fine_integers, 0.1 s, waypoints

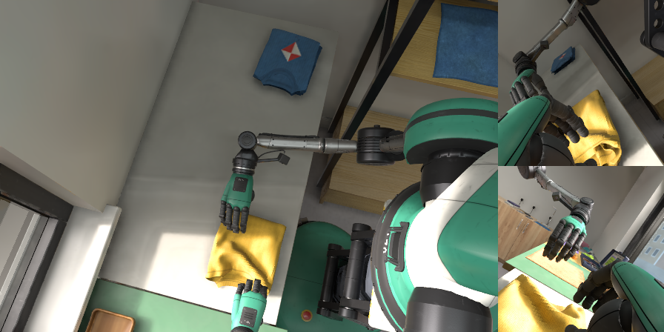R 386 -40 106, -11 58 -81, 2 81 58, 28, tips 15 25 124, 21 68 125, 4 68 125, -12 69 122, -28 71 109. L 302 142 107, 0 -26 -97, 1 97 -26, 28, tips 15 -25 124, 21 -68 126, 4 -68 125, -12 -69 122, -27 -70 110. Base. Camera 319 168 1199, 8 -32 -94, -97 -24 0
38567,-4005,10625,245,-28832,-9258,2790,1502,2537,12432,2100,6830,12527,426,6823,12535,-1210,6883,12193,-2793,7057,10882,30211,14197,10711,-118,-31135,4048,2804,1477,-2533,12427,2055,-6824,12578,410,-6849,12546,-1235,-6874,12159,-2738,-7048,10962,0,0,0

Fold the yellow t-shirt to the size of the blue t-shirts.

36653,-10688,9447,63,-28972,-9822,2879,1498,2548,12432,2107,6878,12526,424,6816,12538,-1210,6827,12192,-2785,7063,10879,30238,14202,10692,-117,-31135,4044,2794,1539,-2557,12472,2052,-6844,12581,412,-6873,12594,-1232,-6880,12156,-2737,-7066,10963,12,6,-1
